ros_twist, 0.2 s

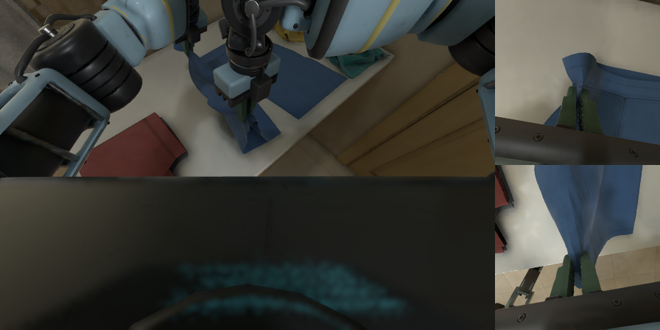R 426 5 945, -6 6 -100, 65 -76 -8, 11. L 749 200 876, 26 29 -92, 65 -76 -6, 6. Base. Head 0 69. Camera 180 -1 1256, 36 0 -93, 0 -100 0

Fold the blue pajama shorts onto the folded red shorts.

right_twist: {linear: {x: 0.014, y: -0.016, z: 0.023}, angular: {x: 0.02, y: -0.01, z: 0.00}}
right_gripper: {position: 0.006}
left_twist: {linear: {x: 0.007, y: -0.008, z: 0.012}, angular: {x: 0.00, y: 0.00, z: 0.00}}
left_gripper: {position: 0.007}
cmd_vel: {linear: {x: 0.000, y: 0.000}, angular: {z: 0.00}}
head: {pan: 0.00, tilt: 0.00}
